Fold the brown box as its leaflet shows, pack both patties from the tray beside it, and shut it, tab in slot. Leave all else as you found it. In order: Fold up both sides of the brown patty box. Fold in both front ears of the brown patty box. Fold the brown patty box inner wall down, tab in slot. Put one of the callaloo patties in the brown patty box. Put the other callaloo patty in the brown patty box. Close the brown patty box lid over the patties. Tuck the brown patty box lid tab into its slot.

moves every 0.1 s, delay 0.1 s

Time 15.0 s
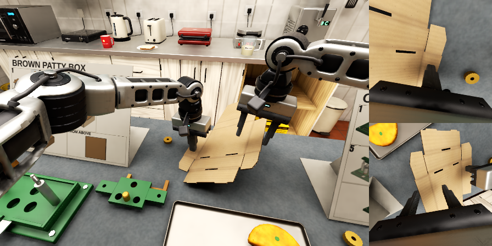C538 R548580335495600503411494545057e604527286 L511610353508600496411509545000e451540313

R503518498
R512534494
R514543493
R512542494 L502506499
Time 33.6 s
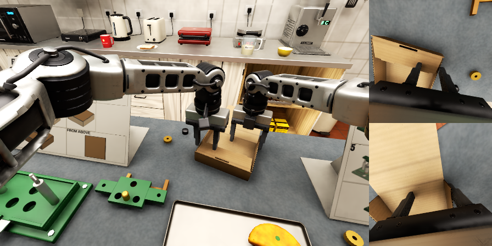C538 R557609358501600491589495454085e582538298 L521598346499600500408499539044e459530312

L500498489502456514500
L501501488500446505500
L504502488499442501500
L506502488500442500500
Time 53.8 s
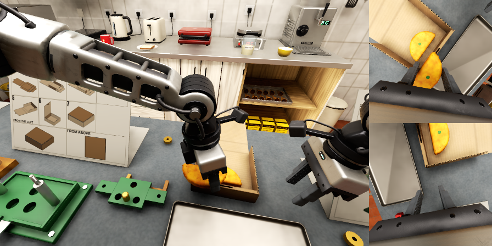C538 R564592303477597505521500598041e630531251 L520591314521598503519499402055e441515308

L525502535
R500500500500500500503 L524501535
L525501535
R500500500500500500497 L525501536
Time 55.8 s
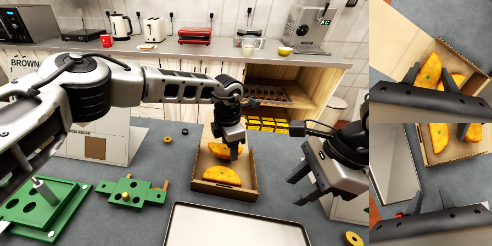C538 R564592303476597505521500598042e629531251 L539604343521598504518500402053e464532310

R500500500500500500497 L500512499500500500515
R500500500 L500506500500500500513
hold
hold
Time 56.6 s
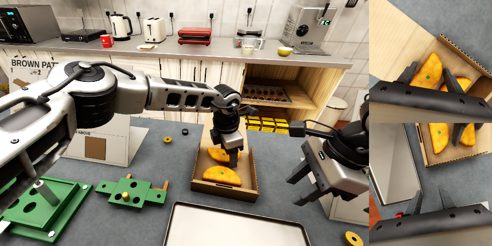C538 R564592303476597505521500598042e629531251 L539609343521598504518500402066e466535310

R500500500500500500497
hold
hold
R475500506 L500479500
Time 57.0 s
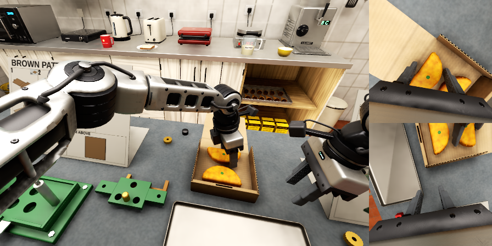C538 R564592303476597505521500598040e629531251 L539609343521598504518500402066e466535310

R450500512500501500486 L499459501500498499500
R443500514e471490552 L497454510499487494500
R452500512e472490542 L494462520498476489529
R472499507 L492476530497469484500
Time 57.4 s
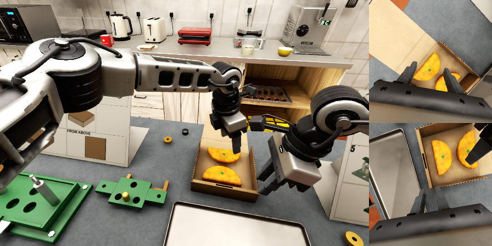C538 R545592308477597505522500598026e621528267 L538593346526596506531498405066e462528310

R490500502 L489490539495465481500
L487499543492465479500
L486502545491466478500
L485503544489469478500
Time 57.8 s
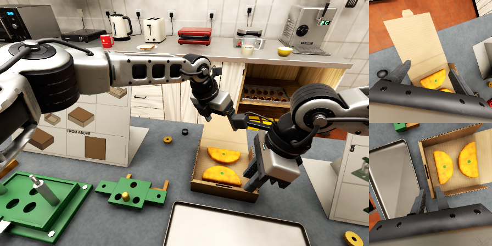C538 R540592309477597505522500598026e616527273 L533589363547587516570475433095e451529312

L487502540489472480500
L490501530491479485500
L494500518494487489500
L497499509497494494500
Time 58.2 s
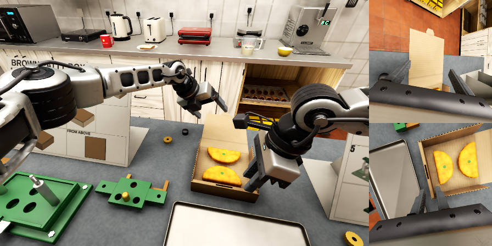C538 R540592309476597505522500598026e617527273 L528589378561575524578447467095e446538312

hold
hold
hold
R500513500 L502512499
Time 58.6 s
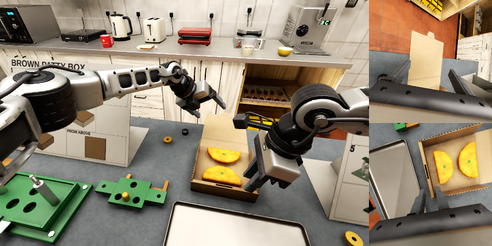C538 R540592309476597505522500598026e617527273 L528589380563574525577444471095e446539312

R500526499 L504524498
R500531499 L505530498
R500527500500500500474 L505526499
R500516500 L503516499
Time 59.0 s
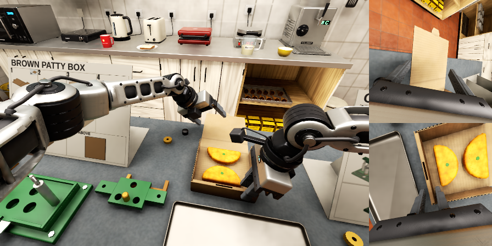C538 R540603309477597505522500598026e616531274 L529599379563574525577444470095e448544312

hold
hold
R500502500501500500500
R500502499504500499500
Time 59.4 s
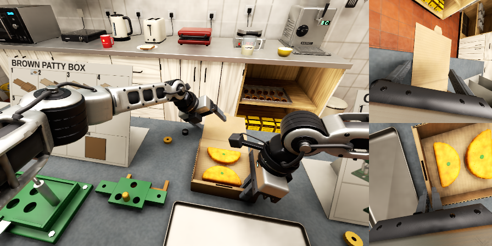C538 R540605309477597505522500598009e616533275 L530602379563574525577444470095e449546312

R499502498508500499500
R499502498511500498500
R500502498510500498500 L502500500
R500502499506500499500 L513499498
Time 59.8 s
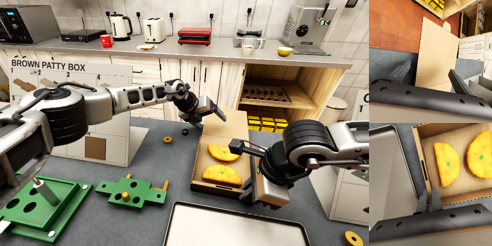C538 R540604308479596518521487597009e617533274 L530602379563574525577444470095e449546312

L522498495502502501500
R500502500 L514495495510511504500
R500502500500500500500 L500491497518522508490
R500502501496500501500 L494481497520529510500
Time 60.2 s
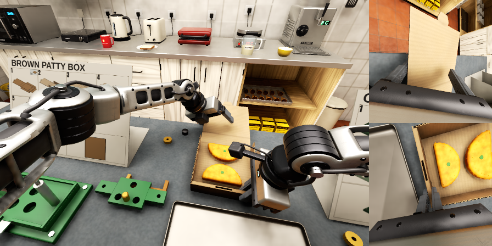C538 R540604308480596520522484596009e617533274 L535600377562574525575451456095e453546312

R500502502492500502500e497497503 L494472494518533512486
R500502502490499502500 L492464488515537514500
R500502501490498502500 L489458482513540514490
R500502500493497502500 L485455473511541512500
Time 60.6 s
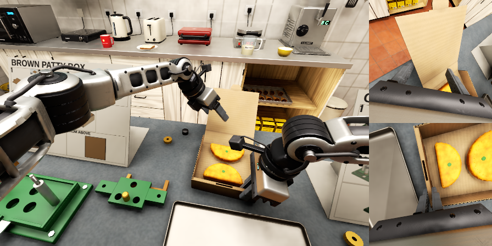C538 R541604309478597510524495597009e616532275 L532587373558580514548480414070e452540312

L483456464510540510480
L482462455513538507500e471473498
L484473450516535505485e462476495
L486488456519523502500
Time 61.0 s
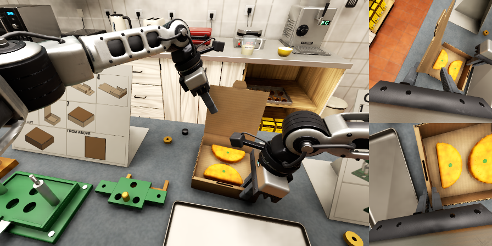C538 R541604309476597506522500597009e616532275 L524570357550587499494502400037e444528312

L491498465521510499484
L494505474522503496500
L496508481521501495480
L499506489513501497500
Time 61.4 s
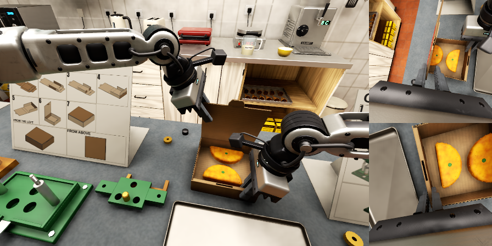C538 R540604309477597506521500598009e616532275 L520570344552583520480535408006e426523307

L501503494504501499500
hold
hold
R500502499500500500524
hold
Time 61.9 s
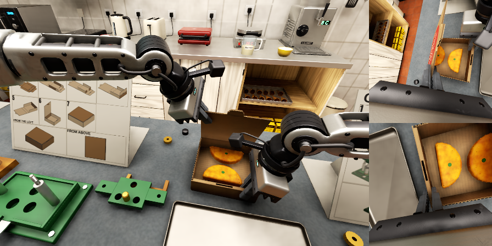C538 R540604309477597506521500598009e616532275 L520571342554580527480543412002e422522306

hold
hold
R500496500500499501500
R501476501503496501500
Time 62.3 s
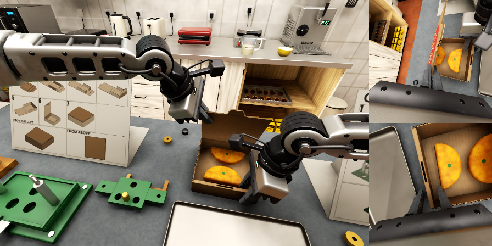C538 R540605309477597506521500598033e616532275 L520571341554580526480542411002e422522306

R503453502508490502495
R506441503518476503500
R509441506528463504480e523488461
R508447511532458501500
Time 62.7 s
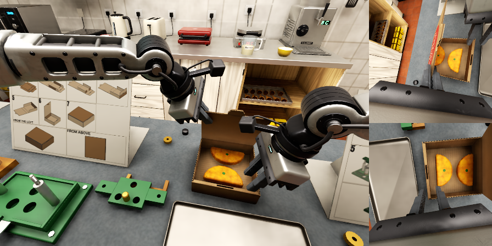C538 R542588310472595514503486599028e621527268 L520571342554580526480542411002e422522306

R505453517534458497496
R504459521534458493500
R504464524533458489495
R503472528532459486500
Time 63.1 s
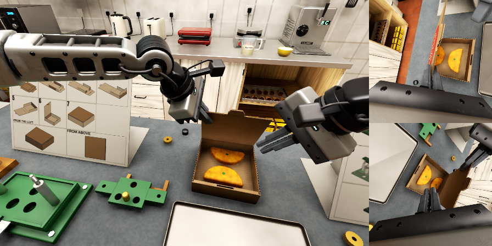C538 R545567316458583537447445564004e627526255 L520571342554580526480542411002e422522306

R501479531529462484500e497498507
R494486535520474488500e490493519
R485492535511486493500
R476499525
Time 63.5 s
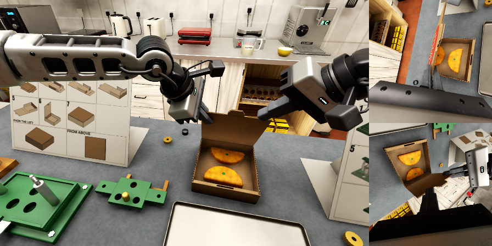C538 R544557330452575545417444504000e626525259 L520571342554580526480542411002e422522306

R472504511
R479506495501500500500
R490506484
R496508481
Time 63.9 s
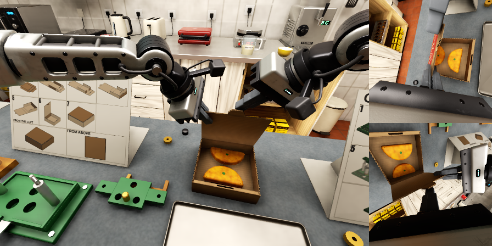C538 R534558335452575546415447497000e620523268 L520571341554580526480542411002e422522306

R495511482
R497515488
R499515496
R501512502
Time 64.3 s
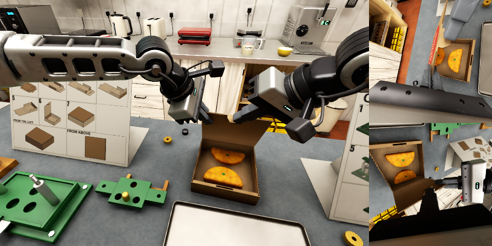C538 R533562329451574546416447497000e621525266 L520571341555580525479542412002e422523306

R502509506
R502505508
R501502506
R499501497e501496498
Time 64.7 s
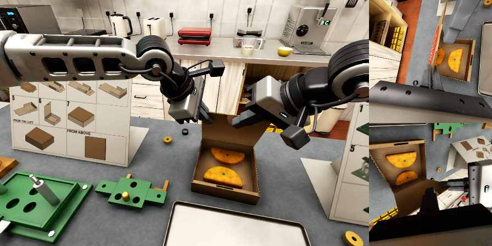C538 R533565330451574546415447497000e621526267 L520571341554580525480542411002e422522306

R497502487 L499501500501499500500
R495505477 L498504496506499499500
R493510469499501499500 L497507491511499498500
R490523460495503492500 L497509488513500498500
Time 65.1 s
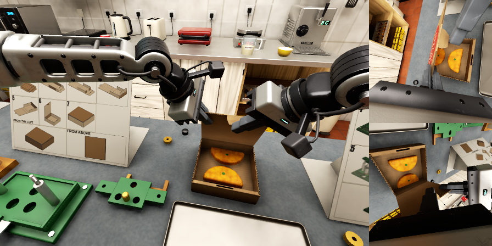C538 R532566325451574546415447497000e622525265 L520571341555579529481545413002e421522305

R489535454492505484500 L497511487513501499500
R490541457491505482500e473491534 L494517480511506504500
R492542464492505485500e470497535 L490525473509513512538e498498499
R496545480494503492500e479511526 L485532472507525522500e503487498
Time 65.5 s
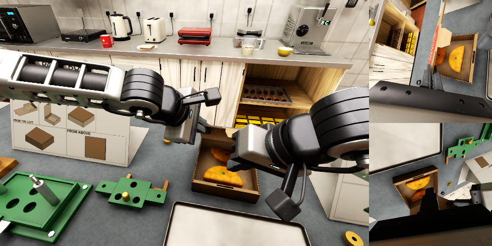C538 R528580307469586541407463507000e616523274 L519575335558569543481563425002e416524304

R499544494496501498500 L483528479506534527540e507478498
R501528500497500500500 L485522488503536526529e511476499
R500510500 L488517495501535523519e513482501
L490513500501535521500
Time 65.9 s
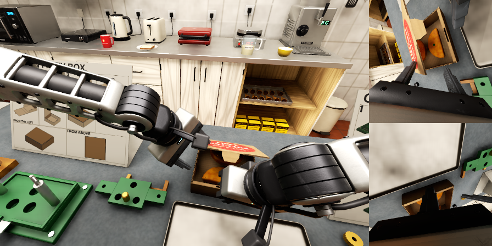C538 R527596302476590536405471511000e610529281 L512587326547584527433554450069e418518303

L493512502500537520500
R500499500 L496510504499538519500
L497509505498537518500
L499505504498527512500
